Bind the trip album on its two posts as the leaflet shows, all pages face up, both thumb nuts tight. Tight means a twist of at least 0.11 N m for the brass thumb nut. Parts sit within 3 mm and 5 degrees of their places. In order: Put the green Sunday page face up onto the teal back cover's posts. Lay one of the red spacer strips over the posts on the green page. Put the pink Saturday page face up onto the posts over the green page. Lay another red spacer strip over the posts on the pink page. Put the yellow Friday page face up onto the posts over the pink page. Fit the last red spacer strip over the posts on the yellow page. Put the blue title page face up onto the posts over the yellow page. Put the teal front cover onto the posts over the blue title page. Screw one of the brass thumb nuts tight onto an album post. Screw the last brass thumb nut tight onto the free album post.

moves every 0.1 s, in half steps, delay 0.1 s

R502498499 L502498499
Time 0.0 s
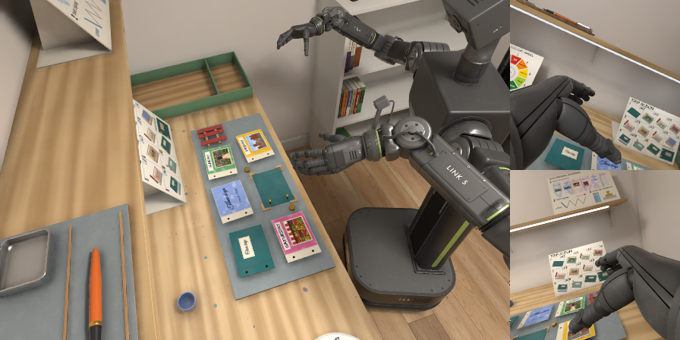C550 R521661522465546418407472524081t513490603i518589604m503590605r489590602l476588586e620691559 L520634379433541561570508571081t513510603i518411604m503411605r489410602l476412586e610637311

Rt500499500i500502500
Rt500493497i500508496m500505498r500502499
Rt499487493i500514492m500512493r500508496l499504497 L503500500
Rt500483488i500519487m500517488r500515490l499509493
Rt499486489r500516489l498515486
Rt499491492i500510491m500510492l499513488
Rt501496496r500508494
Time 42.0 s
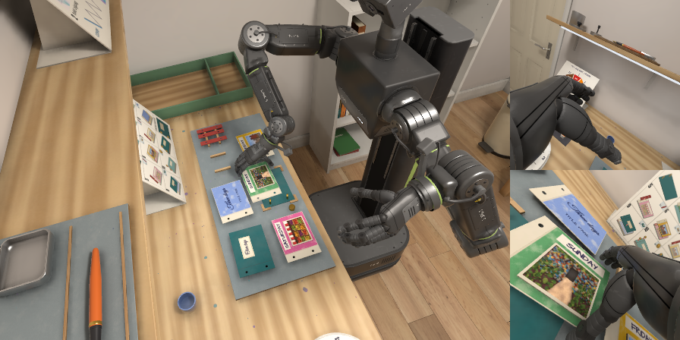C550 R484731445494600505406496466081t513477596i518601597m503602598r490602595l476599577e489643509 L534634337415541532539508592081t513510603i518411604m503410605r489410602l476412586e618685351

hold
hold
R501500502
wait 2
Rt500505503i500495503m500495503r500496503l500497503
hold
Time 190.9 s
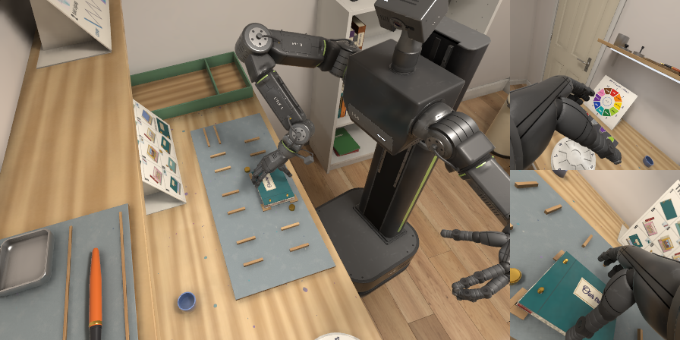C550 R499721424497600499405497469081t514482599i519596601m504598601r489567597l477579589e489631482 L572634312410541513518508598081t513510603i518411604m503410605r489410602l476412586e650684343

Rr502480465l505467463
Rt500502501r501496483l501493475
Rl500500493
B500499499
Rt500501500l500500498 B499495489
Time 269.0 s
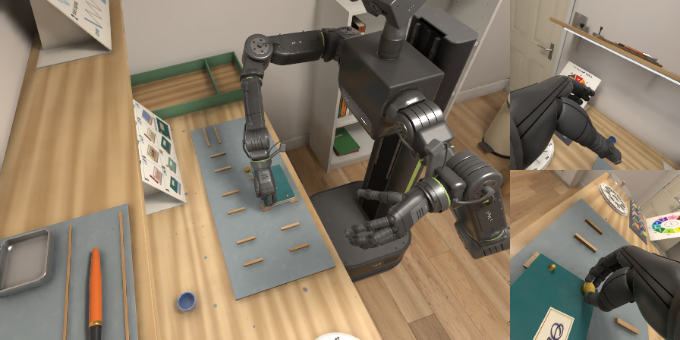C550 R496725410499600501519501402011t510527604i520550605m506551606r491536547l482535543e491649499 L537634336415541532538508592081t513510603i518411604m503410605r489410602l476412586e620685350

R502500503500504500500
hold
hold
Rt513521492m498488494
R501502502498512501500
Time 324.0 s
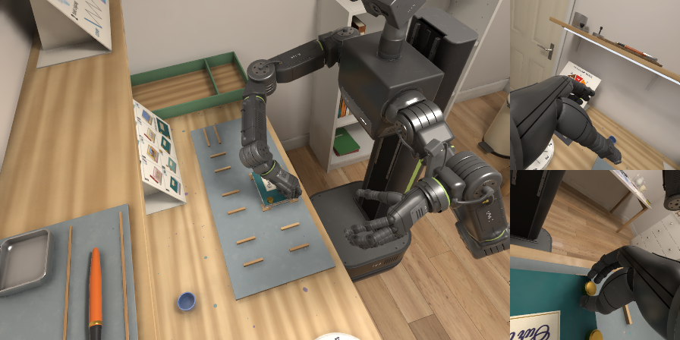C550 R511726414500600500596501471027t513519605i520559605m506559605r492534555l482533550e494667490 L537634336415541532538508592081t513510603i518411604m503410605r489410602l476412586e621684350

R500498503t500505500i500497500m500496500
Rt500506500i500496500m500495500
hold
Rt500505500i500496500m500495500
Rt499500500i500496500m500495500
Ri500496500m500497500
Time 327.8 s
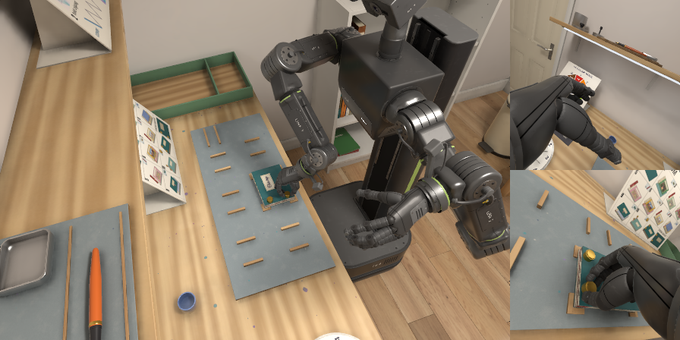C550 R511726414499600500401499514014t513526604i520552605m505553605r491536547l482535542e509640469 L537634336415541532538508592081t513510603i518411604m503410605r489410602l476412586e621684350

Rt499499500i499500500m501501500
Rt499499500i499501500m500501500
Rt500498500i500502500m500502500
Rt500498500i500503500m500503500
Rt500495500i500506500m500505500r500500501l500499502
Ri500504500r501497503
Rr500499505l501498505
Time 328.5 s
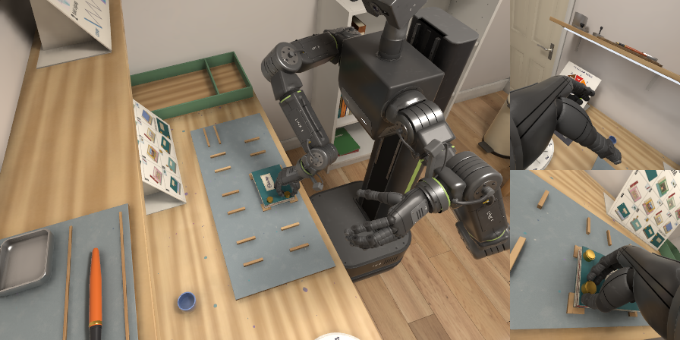C550 R511726414499600500401499513020t512523605i520555605m506556606r491536547l482535542e509640469 L537634335415541532538508592081t513510603i518411604m503410605r489410602l476412586e621684350

Rr500499503l500499503
Rr500500502
Rr500500502l500500501
R500498503500494500500
R500500503500480500500r500500502l501500501e488502514
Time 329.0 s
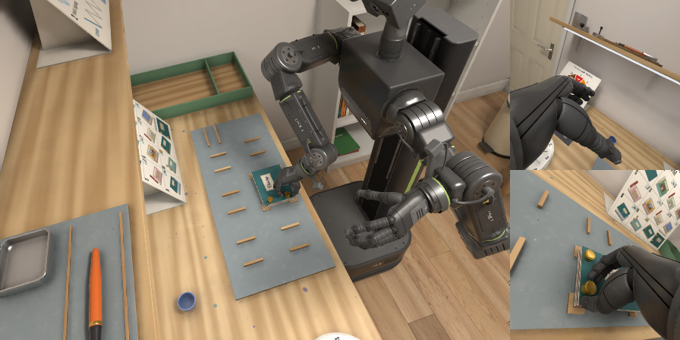C550 R511726414499600500401499513027t512519605i519559606m506560606r492534553l482533547e509640469 L537634335415541532538508592081t513510603i518411604m503410605r489410602l476412586e621684350

R500500503500454500500r500500502l500500501e471512531
R502500503499418498500l500500501e441536568
R502500503499390498500l500500501e419560603
R501500504500372500500r500500501l500500501e423556615
R500498503498366501500
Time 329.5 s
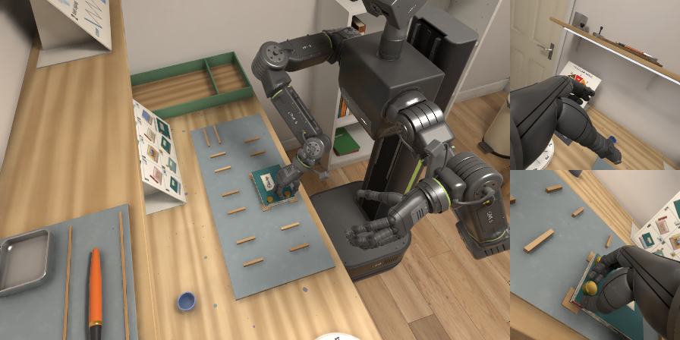C550 R511726414500600501407501463027t512519605i520559606m506560606r492534555l482533549e501645479 L537634335415541532538508592081t513510603i518411604m503410605r489410602l476412586e621684350

R501498504498364501500e459512599
R502500503500364500500l501500501e469504590
R504500505500366497500e483488562
R501500504499374496500
R498496501496394498500e511448495
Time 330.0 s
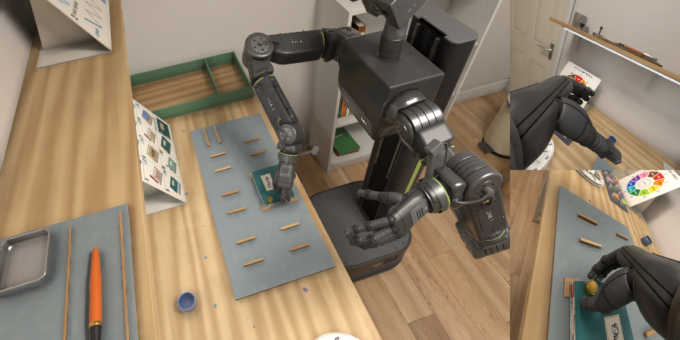C550 R511726415499600503481503402027t512519605i520559606m506559605r492534556l482533550e491648499 L537634336415541532538508592081t513510603i518411604m503410605r489410602l476412586e621684350

R496494498494414499500
R496494495494428499500
R499496498499422498500
R500498503499400498500
R502500503500380497500e506610468
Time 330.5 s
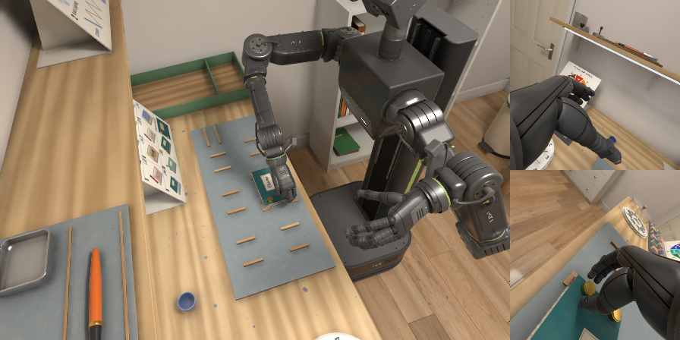C550 R510726414499600501545502411027t512519605i520559606m506560606r492534556l482533550e491650501 L537634336415541532538508592081t513510603i518411604m503410605r489410602l476412586e621684350

R502500503500368497500
R506498501498380497500
R506496501498420497500
hold
hold
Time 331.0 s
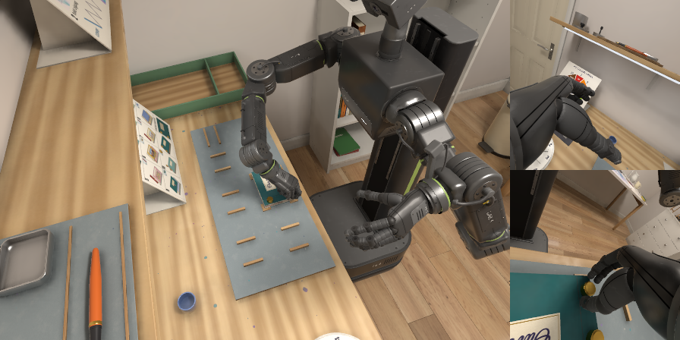C550 R511726414501600500595499469027t512519605i520559606m506560606r492534556l482533550e494668492 L537634335415541532538508592081t513510603i518411604m503410605r489410602l476412586e621684350

hold
hold
hold
hold
R500500503
hold
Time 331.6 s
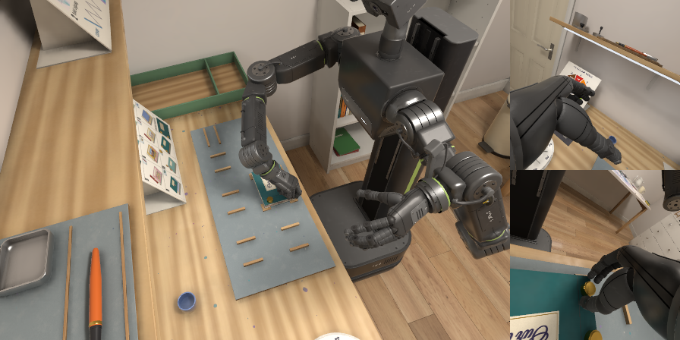C550 R511726414500600500596500471027t512519605i520559606m506560606r492534556l482533550e494668490 L537634336415541532538508592081t513510603i518411604m503410605r489410602l476412586e621684350

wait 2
Rt501506500i500495500m500494500
Ri500494500
Rt500506500i500494500m500493500
Rt500505500i500494500m500493500
Rt500500499i500494500m500493500
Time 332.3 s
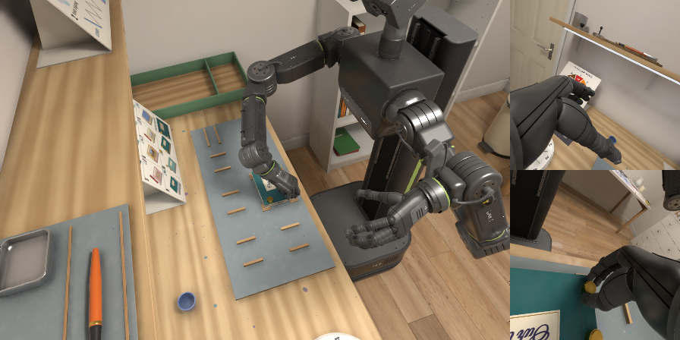C550 R510726414500600500596500471017t513524605i520553606m506553606r492534556l482533550e494668490 L537634336415541532538508592081t513510603i518411604m503410605r489410602l476412586e621684350

Rt500504498i500498499m499497498
Rt501510497i499497498m499496497r500500498l500500499
Rt501516496i499496498m499495497l500500498
R500498503500516500500t501516496i499494498m500494497r500500497
R501498502500554503500l501500498e484484539
R501498502500590503500t501514496r500500498l501500498e476464562
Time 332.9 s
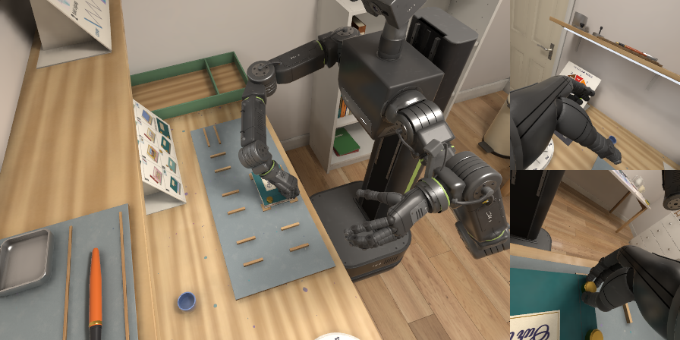C550 R510726414500600500595500469013t513526604i520551605m505552606r492534554l482533548e494668491 L537634336415541532538508592081t513510603i518411604m503410605r489410602l476412586e621684350

R501498502498614501500r500500498
R501498502497616500500r500500498l500500498e485420551
R501498502496598498500
R501498502496580498500r500500498l500500498
R501498502497568500500
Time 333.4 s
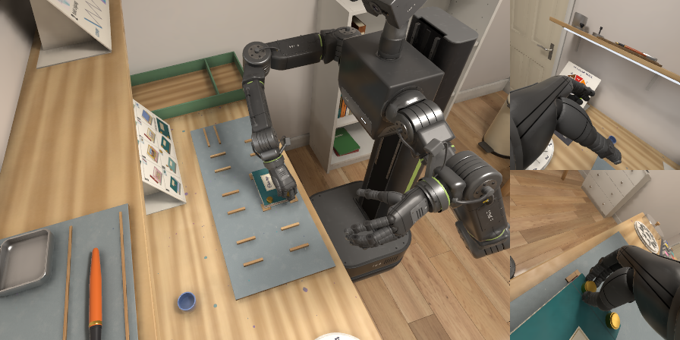C550 R510726414498600501555502417013t512526604i520551605m506552605r492534551l482533546e490655502 L537634336415541532538508592081t513510603i518411604m503410605r489410602l476412586e621685350

R502498503499566498500e527402463
R504498505499566498500r500501498l500501499e509468489
R502498503499568498500e489534515
R501498502497570500500
R498498501498586501500t504513496i498493498r500501499l500501499
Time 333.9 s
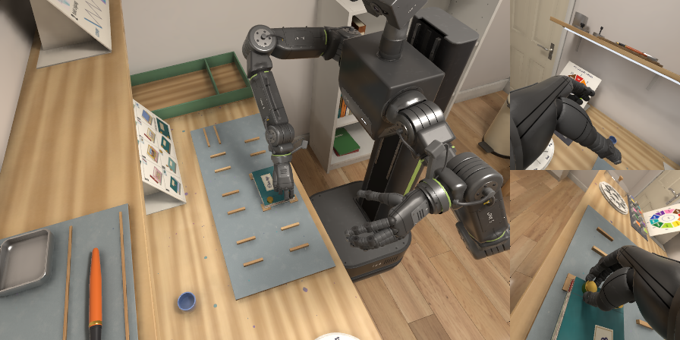C550 R511726415500600501502501400013t511526604i520551605m505552605r492534548l482534544e492642499 L538634335415541532538508592081t513510603i518411604m503410605r489410602l476412586e621684350

R498498501498604501500e499562478
R500498500498618501500
R500498500497624502500e523520424
R500498500498626501500i499492497r499501499e533508409
R501496502500626503500e554464387
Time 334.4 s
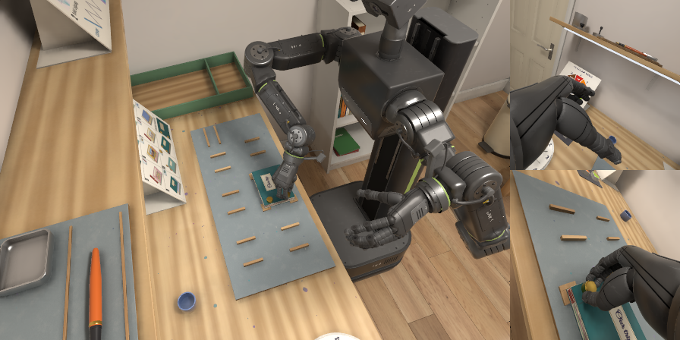C550 R510726414501600500433501426013t512526604i520552606m505552605r492535547l482535543e492654495 L537634336415541532538508592081t513510603i518411604m503410605r489410602l476412586e621684350

R501496502501626502500e577428375
R501496502501624502500e596410373
R501496502500594503500e582434406
R502494503500554503500
hold
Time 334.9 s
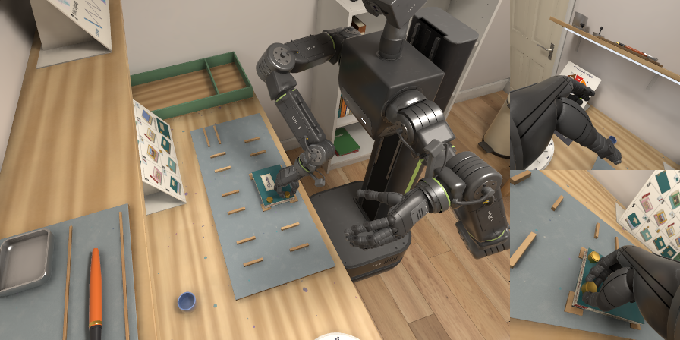C550 R510726414500600500400500505013t512526604i520551605m505552605r491536547l482535543e507642471 L538634335415541532538508592081t513510603i518411604m503410605r489410602l476412586e621684350

hold
R501498502
hold
L502498503
Rt502508498i499496499m500496499
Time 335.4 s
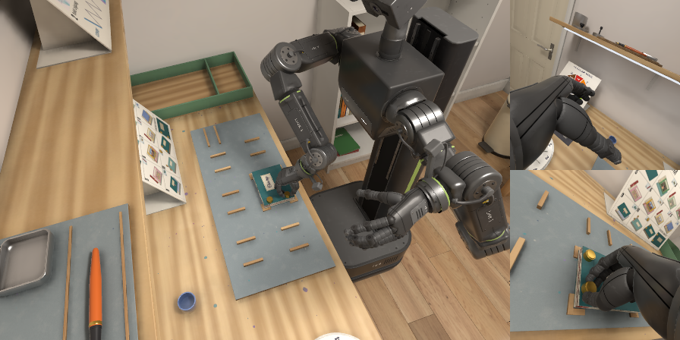C550 R510726414500600500401500513013t512526604i520551605m505552605r491536547l482535543e509640469 L537634336415541532538508592081t513510603i518411604m503410605r489410602l476412586e621684350

Rt500501500i500499500m500499500
Rt500499500i500501500m500501500
Rt500499500i500501500m500501500
Rt500498500i500502500m500502500
Rt500498500i500503500m500503500
Rt501495500i500506500m500506499r500500501l500499502
Rt501496500r500499503l500499503
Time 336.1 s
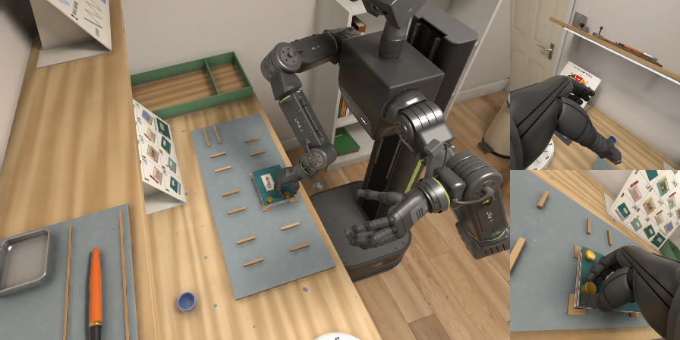C550 R510726414500600500401500514019t512523605i520554605m505555606r491536547l482535543e509640469 L537634336415541532538508592081t513510603i518411604m503410605r489410602l476412586e621684350

Rt501498500r500498506l500498505
Rm500501500r500499504l500499503
R502498503500494500500l500500502
R502500503500480500500r500500502l501500501e490504510
R502500503500454500500l501500501e471514531
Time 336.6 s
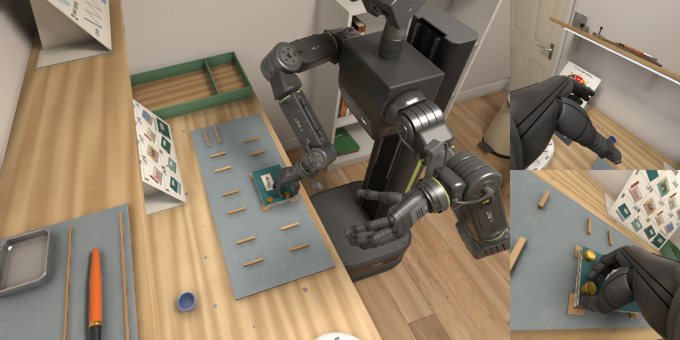C550 R510726414500600500401500513027t513520605i520559605m505559605r491534552l481533547e509640469 L537634336415541532538508592081t513510603i518411604m503410605r489410602l476412586e621684350

R502500503502418499500l501500501e441536568
R500500503502390499500r500500502l500500501e423558598
R498498504500372500500l500500501e425554614
R500498503498366501500l500500501
R502498503498364501500e457514601
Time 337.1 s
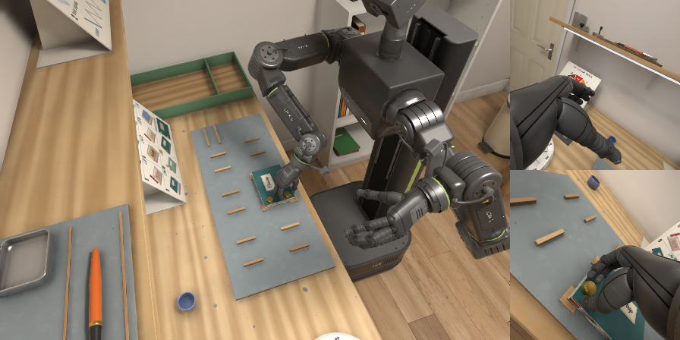C550 R510726414500600501416501446027t513520605i520559605m505559605r491534555l482533549e497647484 L537634336415541532538508592081t513510603i518411604m503410605r489410602l476412586e621684350

R504500505500364500500e469508590
R502500506500366497500e481490566
R501500504499372496500
R498496501496394498500e511446495
R495494496494414499500
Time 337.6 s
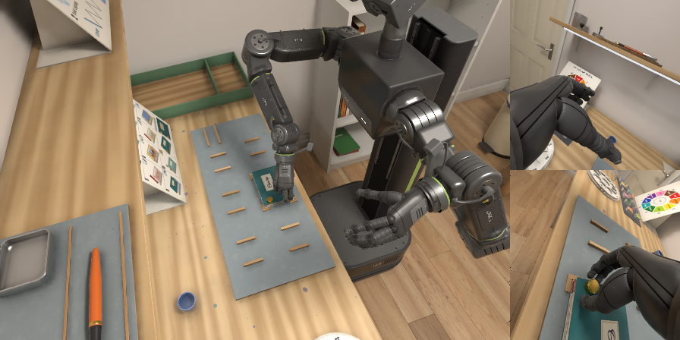C550 R511727415500600503500503400026t513520605i520559605m505559605r491534555l482533550e492646499 L537634336415541532538508592081t513510603i518411604m503410605r489410602l476412586e621684350

R496494495494428499500
R499496498498422497500
R501500504499402498500
R501500504499380498500e506610471
R502498503499368498500
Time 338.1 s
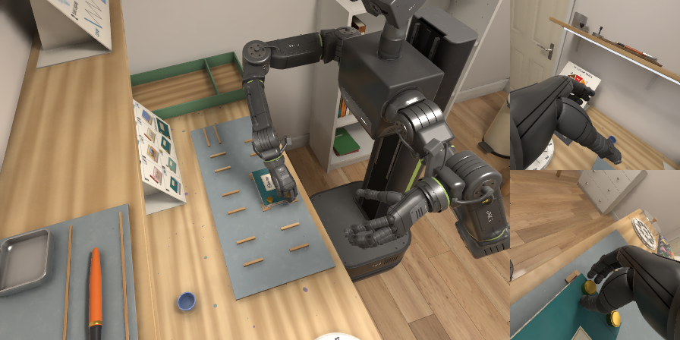C550 R510726414499600501552502414027t513520605i520559605m505559605r491534555l482533550e490656502 L537634336415541532538508592081t513510603i518411604m503410605r489410602l476412586e621684350

R506496501499380496500
R506496501500420497500
hold
hold
R500500503
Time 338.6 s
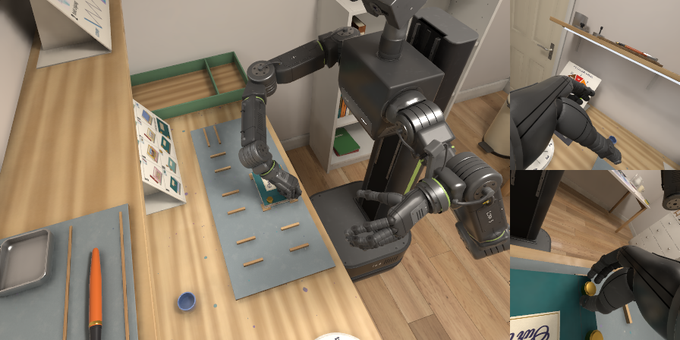C550 R511726414500600500596500471027t513520605i520559605m505559605r491534555l482533550e494668491 L537634335415541532538508592081t513510603i518411604m503410605r489410602l476412586e621684350

hold
Rt500502500i500498500m500499500
Rt500506500i500494500m500495500
hold
Rt500505500i499494500m500495500
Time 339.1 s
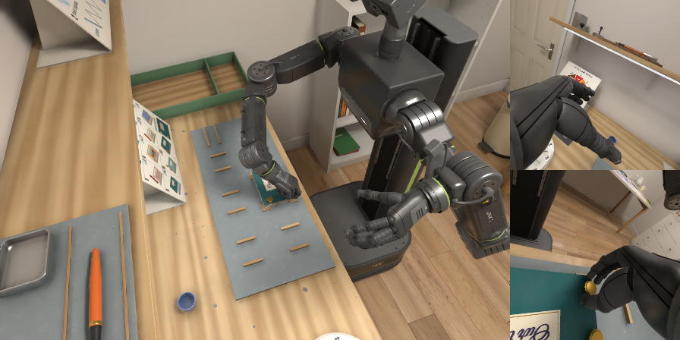C550 R510726414500600501596500471020t513523605i520555606m505557605r491534555l482533550e494668490 L537634336415541532538508592081t513510603i518411604m503410605r489410602l476412586e621684350

Rt500501500i499494500m500495500
Ri500498499m500495500
Rt500503499i500498499m500499500
Rt501510498i499496499m500499499
Rt501513497i499494499m500497498r500500497l501500498
hold
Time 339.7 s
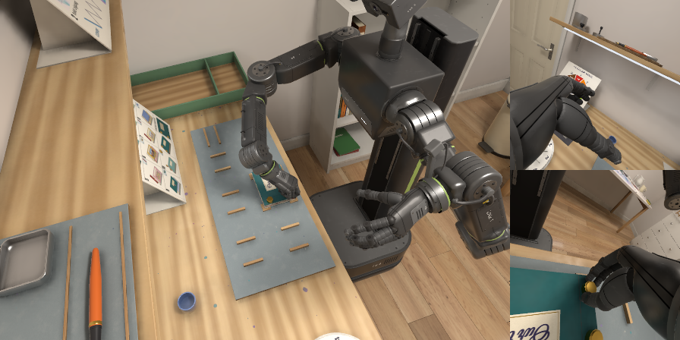C550 R510726414500600501596501471015t513525605i520552606m505553605r491534555l482533550e494668490 L537634336415541532538508592081t513510603i518411604m503410605r489410602l476412586e621684350

R501498502498502501500i499493498m500495498
R501500502498534501500r500500498l500500498e489488525
R501500502498574501500r500500498
R501498502498606501500e474458573
R501498502497618500500t501512496i498493497m499495498r500500498l500501498
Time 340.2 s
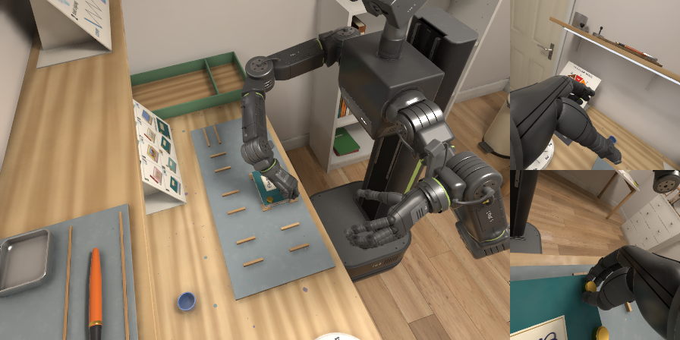C550 R510726414498600501585502448014t513526605i521552606m506553605r492534551l482533546e493666494 L537634336415541532538508592081t513510603i518411604m503410605r489410602l476412586e621684350

R501498502496608498500t502514496i498492498m499494498r500500498e490414534
R501498502496590498500t502514495i498491497
R501498502497574500500r500501498l500501498
R501498502499566498500e528394460
R502498503499564498500t500515495e516442478
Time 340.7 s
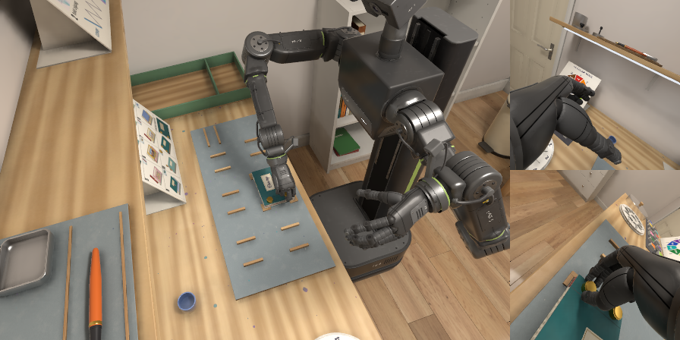C550 R510726414498600500530501405013t514526605i520551606m505551605r492534548l482535544e491648500 L537634336415541532538508592081t513510603i518411604m503410605r489410602l476412586e621684350

R504498505499566498500e494514509
R502498503497568500500r500501499
R498498501497578500500
R498498501498596501500
R498498501498612501500t503514496e504556468
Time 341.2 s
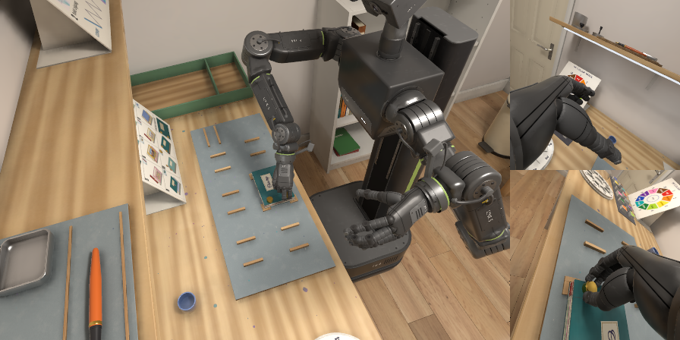C550 R511726415500600501479501402013t512527604i520551606m505552605r492536547l481535543e491647501 L537634336415541532538508592081t513510603i518411604m503410605r489410602l476412586e621684350

R500498500498622501500e515532439
R498498501497626502500e529514414
R501498502498626501500e543484397
R501498502500626503500e564440381
R501496502501626502500e589412371
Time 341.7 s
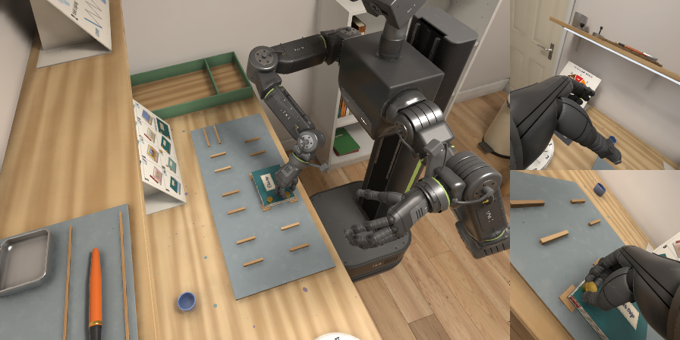C550 R510726414501600499411501455013t512526605i520551606m505552605r492536547l481535543e495654488 L537634336415541532538508592081t513510603i518411604m503410605r489410602l476412586e621684350

R501496502502610503500e592418388
R501496504501572502500
R501496504501536502500
Rt505515495r500501500
hold
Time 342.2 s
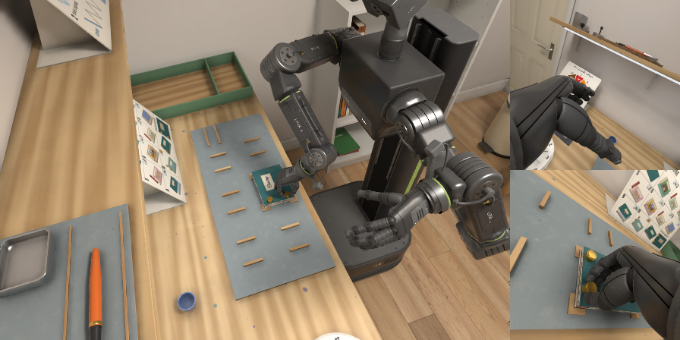C550 R510726414500600500401500513013t510526604i520551605m505552605r492536547l481535543e508641470 L537634335415541532538508592081t513510603i518411604m503410605r489410602l476412586e621684350

hold
Rt505513497i498494498m500495498
Rt502505499i499497499m500498499
Rt500499500i500501500m500501500
Rt500499500
Rt500499500i500502500m500502500
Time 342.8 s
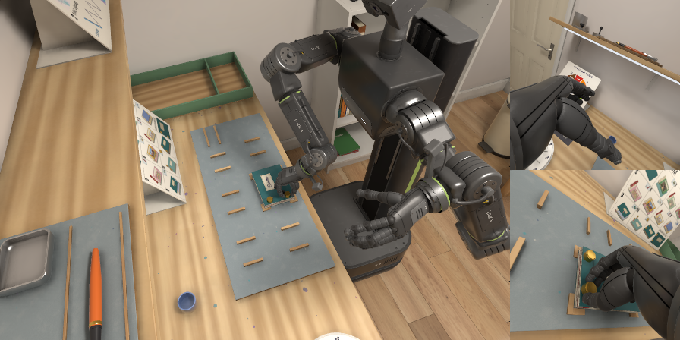C550 R510726414499600500401499514016t511524605i520552606m505553605r492536547l481535543e509641469 L537634336415541532538508592081t513510603i518411604m503410605r489410602l476412586e621684350

Rt500498500i500502500m500503500
Rt500496500i500505500m500505500
Rt501495500i500506500m500505500r500500501l500500502
Rt501497500m500503500r500497503l501498504
Rt501499500r500498506l501497504
Rr500499504l501499504
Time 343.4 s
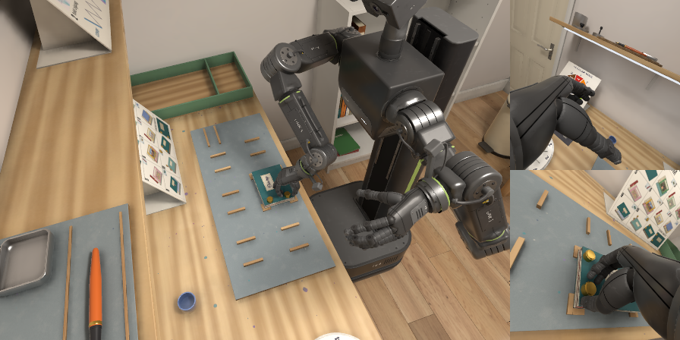C550 R510726414499600500401499514027t511519605i520558606m505559605r492536548l482535545e509641469 L537634336415541532538508592081t513510603i518411604m503410605r489410602l476412586e621684350

Rr500500503
R501498502500498500500r500500502l500500502
R501500502500486500500t501500500
R501500502500470500500r500500502l500500501e486504515
R502500503500436500500l500500501e457520549
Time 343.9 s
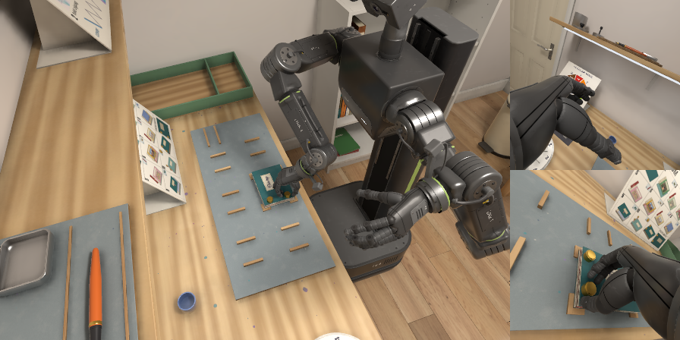C550 R510726414500600500401500512027t512519605i520559606m505559605r492534554l482533549e509641469 L537634336415541532538508592081t513510603i518411604m503410605r489410602l476412586e621684350

R502500503500404500500e431546582
R501500504499378498500e421560609
R500498503500368500500
R501498504500364500500e449522606
R502498503500364500500e462510597
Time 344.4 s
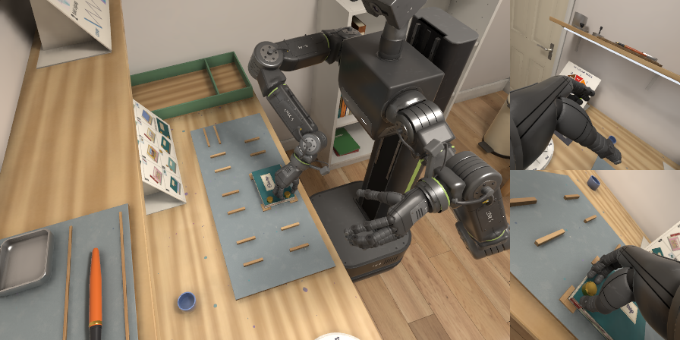C550 R510726414500600501416501446027t513519605i520559606m505559605r492534555l482533550e496648486 L537634336415541532538508592081t513510603i518411604m503410605r489410602l476412586e621684350

R502500503499366498500e473504582
R502500506499366498500
R500498503498382497500e510444503
R494496499496406498500e504474499
R494496495494424499500e489544518
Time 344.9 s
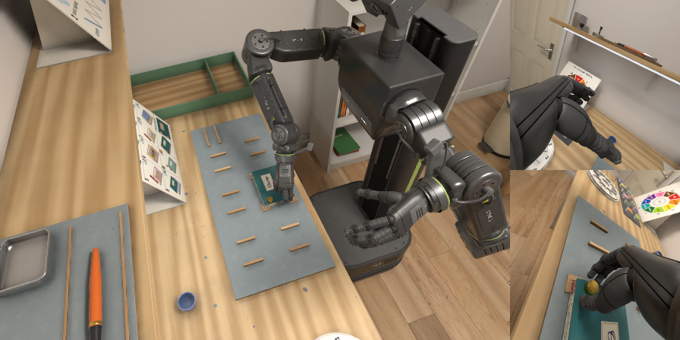C550 R511727415499600503500503400026t514520605i520559606m505558605r492534555l482533550e492644499 L537634336415541532538508592081t513510603i518411604m503410605r489410602l476412586e621684350

R498496497496428498500e479604535
R500498503499412498500e486638528
R501498504499390498500
R501500504499372498500
R504500502499366498500e529552414
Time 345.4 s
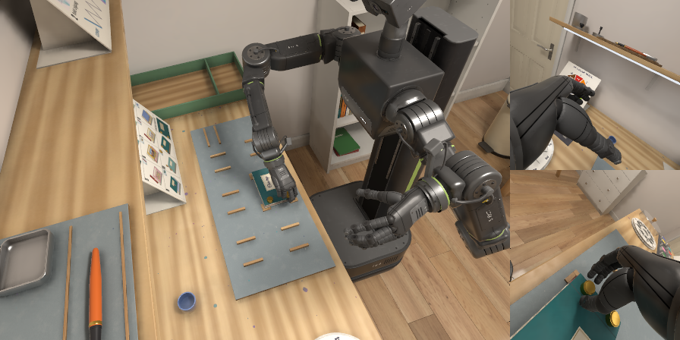C550 R510726414499600501559502419027t513519605i520559606m505559605r492534555l482533550e490661502 L537634336415541532538508592081t513510603i518411604m503410605r489410602l476412586e621684350

R506498501499398498500
R504496502499444498500
R501496502
hold
R501500502501498502500
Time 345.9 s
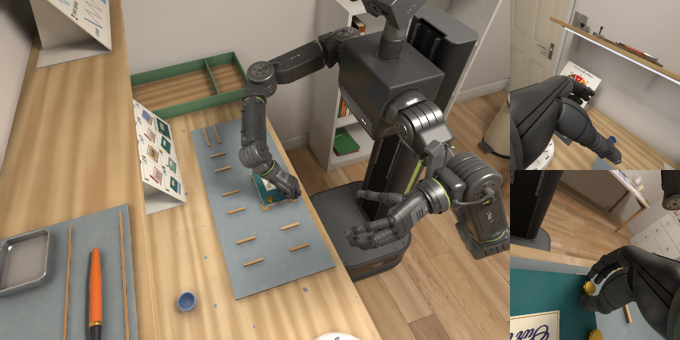C550 R510726414500600499596500471027t513519605i520559606m505559605r492534555l482533550e494669491 L537634335415541532538508592081t513510603i518411604m503410605r489410602l476412586e621684350

R501500502
hold
hold
Rt500506500i500494500m500496500
Rm500495500
